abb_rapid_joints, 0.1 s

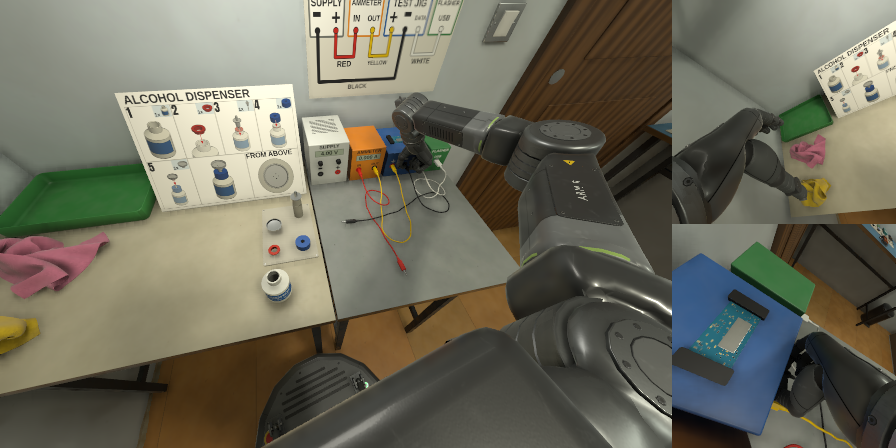R joints 94 54 -101 66 71 -87 122, 556 -502 35, 15 18 -97, -24 -95 -22, 3, tips 18 33 106, 19 58 107, 7 45 62, -10 43 56, -22 42 51. L joints 122 52 -55 77 77 -115 20, 461 384 479, 0 0 -100, -100 0 0, 96, tips 15 12 123, 21 -106 124, 4 -106 125, -13 -107 122, -28 -104 102. Torso joints 250. Base. Head -24 48. Camera 103 -31 512, 55 -27 -79, -40 -92 3
T_ROB_R: MoveAbsJ [94.1,53.8,-101.5,65.9,70.6,-86.6,121.5], vmax, fine, tool0;
T_ROB_R: g_MoveTo 3.1;
T_ROB_R: Set_thumb [18.2,33.3,105.9];
T_ROB_R: Set_index [18.7,57.9,107.2];
T_ROB_R: Set_middle [6.8,44.9,62.3];
T_ROB_R: Set_ring [-10.0,42.7,55.7];
T_ROB_R: Set_little [-21.9,41.8,50.5];
T_ROB_L: MoveAbsJ [122.0,52.4,-55.0,76.6,77.1,-114.9,19.6], vmax, fine, tool0;
T_ROB_L: g_MoveTo 96.0;
T_ROB_L: Set_thumb [15.0,12.0,123.1];
T_ROB_L: Set_index [21.1,-105.7,124.2];
T_ROB_L: Set_middle [4.0,-106.2,125.3];
T_ROB_L: Set_ring [-12.5,-106.9,121.5];
T_ROB_L: Set_little [-28.1,-104.4,102.2];
Set_torso [250.1];
Set_base [0.0,0.0,0.0];
Set_head [-23.7,48.0];

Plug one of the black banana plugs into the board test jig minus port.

T_ROB_R: MoveAbsJ [94.1,53.9,-101.5,65.8,70.7,-86.5,121.4], vmax, fine, tool0;
T_ROB_R: g_MoveTo 14.5;
T_ROB_R: Set_thumb [17.2,25.8,105.9];
T_ROB_R: Set_index [17.2,68.4,107.2];
T_ROB_R: Set_middle [6.8,43.9,67.3];
T_ROB_R: Set_ring [-10.0,41.7,59.7];
T_ROB_R: Set_little [-21.9,40.8,53.5];
T_ROB_L: MoveAbsJ [122.0,52.4,-55.0,76.5,77.1,-114.9,19.7], vmax, fine, tool0;
Set_base [0.1,-0.1,0.0];
